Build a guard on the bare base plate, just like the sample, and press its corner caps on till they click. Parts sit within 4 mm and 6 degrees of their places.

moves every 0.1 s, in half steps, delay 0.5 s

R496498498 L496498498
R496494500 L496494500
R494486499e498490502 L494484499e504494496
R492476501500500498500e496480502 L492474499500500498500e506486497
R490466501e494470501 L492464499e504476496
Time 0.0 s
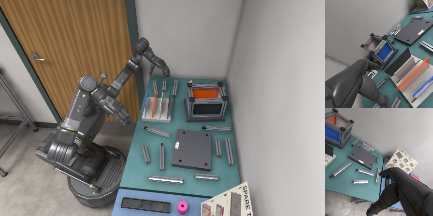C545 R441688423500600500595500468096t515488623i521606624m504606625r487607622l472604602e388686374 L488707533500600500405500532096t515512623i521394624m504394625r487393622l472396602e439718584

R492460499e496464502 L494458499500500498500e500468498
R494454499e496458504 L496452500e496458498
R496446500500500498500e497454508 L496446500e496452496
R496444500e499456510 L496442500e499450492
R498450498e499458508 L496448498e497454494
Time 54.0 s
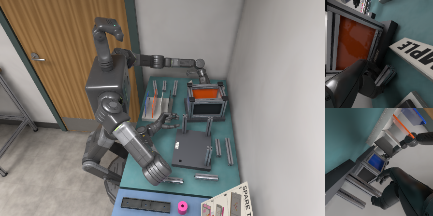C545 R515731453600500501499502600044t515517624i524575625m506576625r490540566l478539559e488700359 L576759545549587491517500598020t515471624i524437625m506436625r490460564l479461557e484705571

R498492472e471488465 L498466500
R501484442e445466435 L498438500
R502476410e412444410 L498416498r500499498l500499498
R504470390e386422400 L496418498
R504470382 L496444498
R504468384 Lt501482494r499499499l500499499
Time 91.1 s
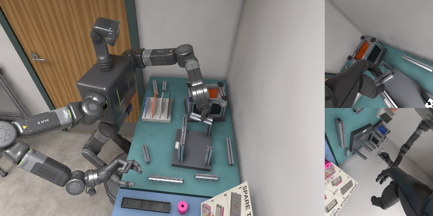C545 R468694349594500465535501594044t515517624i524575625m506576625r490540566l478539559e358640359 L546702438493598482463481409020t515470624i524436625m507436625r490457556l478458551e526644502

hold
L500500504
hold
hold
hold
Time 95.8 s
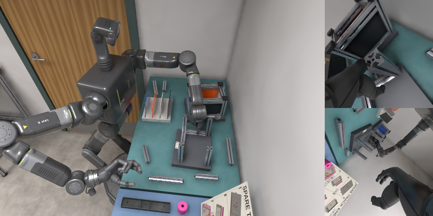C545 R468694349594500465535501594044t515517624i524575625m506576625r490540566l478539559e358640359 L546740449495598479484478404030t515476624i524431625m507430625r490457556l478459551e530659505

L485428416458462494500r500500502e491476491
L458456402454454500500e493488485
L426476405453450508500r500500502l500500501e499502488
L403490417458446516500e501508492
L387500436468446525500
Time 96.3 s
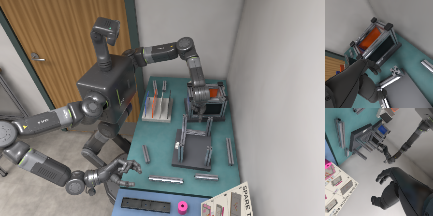C545 R468694349594500465535501594044t515517624i524575625m506576625r490540566l478539559e358640359 L547712445498596472490472405053t515487624i524419625m507419625r490459563l478460557e527643508

L378504449477444532500l501501501
L375510461489442537500
L376516473500442540500
L385520484510446541500
L390524492517446540500
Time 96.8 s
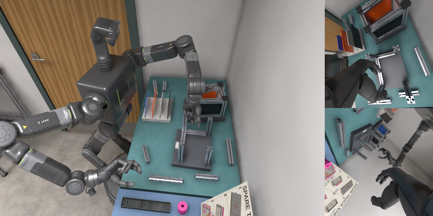C545 R468694348594500465535501594044t515517624i524575625m506576625r490540566l478539559e358640359 L531702422514580442529441425054t515488624i524419625m507419625r490459566l478460559e526642505

L400530501521446538500
L405536506525444536500
L411546512529444535500
L418556515531446531500e493516467
L424576519534446527500
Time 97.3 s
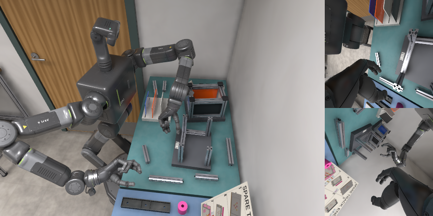C545 R468694349594500465535501593044t515517624i524575625m506576625r490540566l478539559e358640359 L501706413517584448577456454054t515488624i524419625m507419625r490459566l479461560e526645498

L438592521532448523500
L456606520528454521500
Re498500500 L473606516523464516500e505580484
L489592507513476509500e507594495
L496574504506488505500e504582500
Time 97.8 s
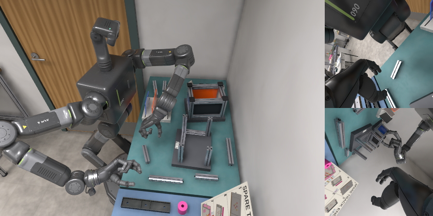C545 R468694349594500465535501593044t515517624i524575625m506576625r490540566l478539559e358640359 L475720417509598481600491497054t515488624i524419625m507419625r490459566l479461560e524649490

L502542502502496500500e498544496
hold
L502500502
hold
hold
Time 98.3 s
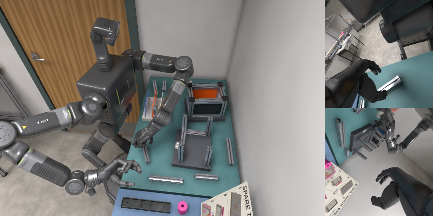C545 R468694349594500465535501593044t515517624i524575625m506576625r490540566l478539559e358640359 L468744420500600500597501524054t515488624i524419625m507419625r490459566l479461560e525667487

hold
hold
L502498500
hold
L502498500
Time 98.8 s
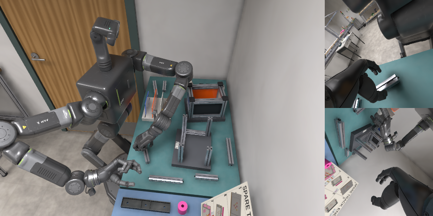C545 R468694349594500465535501594044t515517624i524575625m506576625r490540566l478539559e358640359 L468747420500600500597500524054t515488624i524419625m507419625r490459566l479461560e525669487

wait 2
L502520502t500495500i500505500m500505500
L502542502e496542498
L502552500t500495500i500505500m500505500e496558502
L502548500t500496500i500504500m500505500e494550499
L502536500t500497500i500504500m500505500e494536499
L500522502t500497500i500504500m500505500e496526502
L502510502t500497500i500504500m500505500
Lt500496500i500504500m500505500
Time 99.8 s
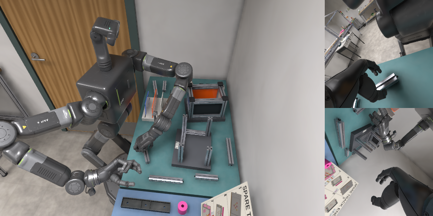C545 R468694349594500465535501593044t515517624i524575625m506576625r490540566l478539559e358640359 L468753420500600500597500524044t515483624i524424625m507424625r490459566l479461560e524676487

Lt500496500i500504500m500505500
Lt500496500i500504500m500505500
Lt500496500i500504500m500505500
Lt500496500i500504500m499500500
Lt500496500i500504500m500499500
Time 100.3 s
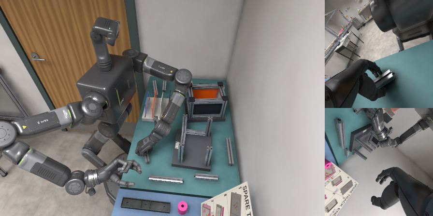C545 R468694349594500465535501594044t515517624i524575625m506576625r490540566l478539559e358640359 L468759420500600500597500524033t515479624i524430625m507432625r490459566l479461560e524682488

Lt500501500i500504500
Lt500499500i500499500m500501500
Lt500492498i499502499m500504498r500500499l500500499
Lt501483496i498505498m499508497r500500497l500500497
Lt501480494i498509497m499509496l501500497
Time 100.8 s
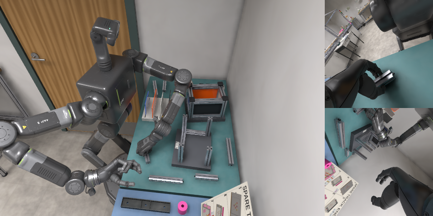C545 R468694349594500465535501594044t515517624i524575625m506576625r490540566l478539559e358640359 L468759420500600500597500524023t515474624i524435625m506435625r490459566l479461560e524682488

Lr500500497
Li499510498m500509497r500500497l501499497
L500480502
L500454502500498500500r500500497l500500498
L504422500500494500500i499509497r500500497l500500498
L506400501500490500500
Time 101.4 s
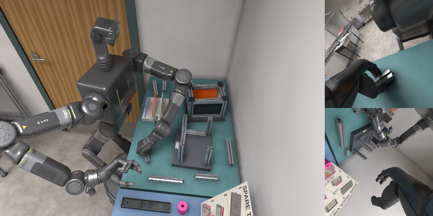C545 R468694349594500465535501593044t515517624i524575625m506576625r490540566l478539559e358640359 L468759420500600500597500524019t515471624i523436625m506436625r490459564l479461557e524682488

L514384497500480500500r500499497l500499498
L525376494500472500500
L547378488500464500500
L568390482500458502500r499499499l500499499
L588406476500452502500
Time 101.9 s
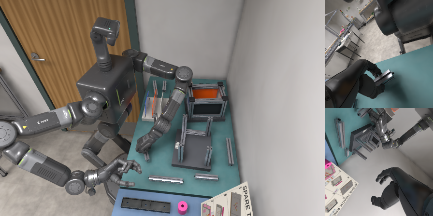C545 R468694349594500465535501594044t515517624i524575625m506576625r490540566l478539559e358640359 L468748420500600500596500527019t515471624i523437625m506436625r490460559l479460553e526672489

L603420471500450500500
L611432468500450500500r500499499
L615444468500450500500
L619452466498448498500
L621458467498450498500
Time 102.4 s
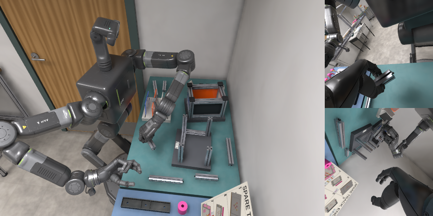C545 R468694349594500465535501594044t515517624i524575625m506576625r490540566l478539559e358640359 L479719417500600500584500554019t515471624i523437625m506436625r490458557l479459551e528653500

L622470465500450498500
L619486466500452500500
L597514472500458498500
L564544484500468498500
L529558492500480498500
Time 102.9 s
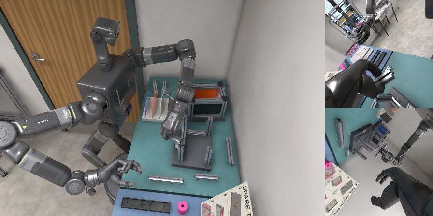C545 R468694349594500465535501593044t515517624i524575625m506576625r490540566l478539559e358640359 L508704408500600500552500585019t515471624i523437625m506436625r490457556l478459551e527644504

L510552499
L502534502498498498500
L500514502
hold
hold
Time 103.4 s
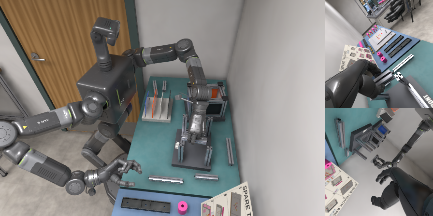C545 R468694348593500465535501593044t515517624i524575625m506576625r490540566l478539559e358640359 L532708401500600500518500598019t515471624i523437625m506436625r490457556l478459551e526646500

hold
hold
hold
L498498502
hold
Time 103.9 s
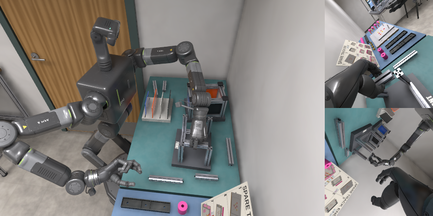C545 R468694349594500465535501593044t515517624i524575625m506576625r490540566l478539559e358640359 L532713401501600500517500599019t515471624i523437625m506436625r490457556l478459551e527647500

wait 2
L500504502498500500500
L500510502494500499500
L500516504
L502514504
L502512502
L500510500
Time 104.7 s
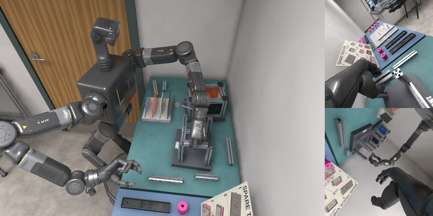C545 R468694349594500465535501594044t515517624i524575625m506576625r490540566l478539559e358640359 L531713401501600499517501599019t515471624i523437625m506436625r490457556l478459551e527647500

L500510502
L500510502
hold
hold
hold
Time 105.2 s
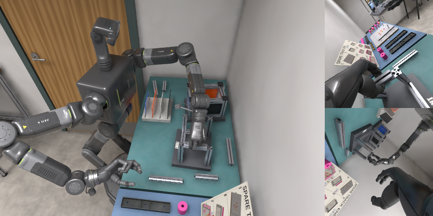C545 R468694349594500465535501594044t515517624i524575625m506576625r490540566l478539559e358640359 L531717401501600497517502599019t515471624i523437625m506436625r490457556l478459551e527650500

L502516502
L502538502500500502500
L500558502
L502566502
L500574502
L500580502
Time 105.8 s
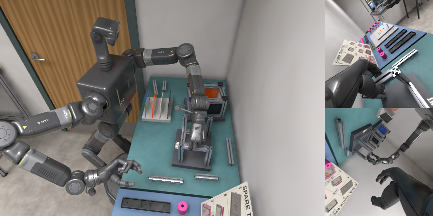C545 R468694349594500465535501594044t515517624i524575625m506576625r490540566l478539559e358640359 L531719401502600497517503599019t515471624i523437625m506436625r490457556l478459551e528651500

L500578502
L502566502
L500554502
L500538502
L500524502
